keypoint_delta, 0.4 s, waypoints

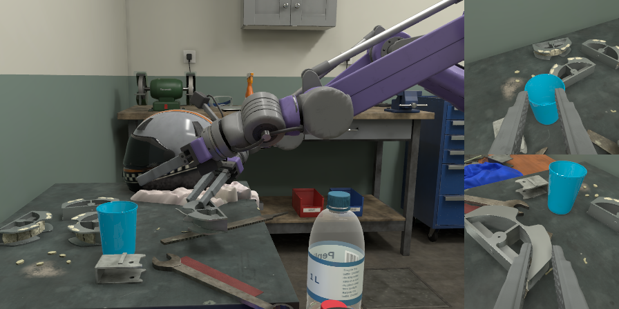R -76 272 926, -49 50 -71, -82 0 57, 24. L -150 181 768, -85 47 25, 29 0 96, 32. Camera 347, 0 18 98, 100 -1 0

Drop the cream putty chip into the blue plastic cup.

R494500516432498549480498530 L545474479515514506509514508
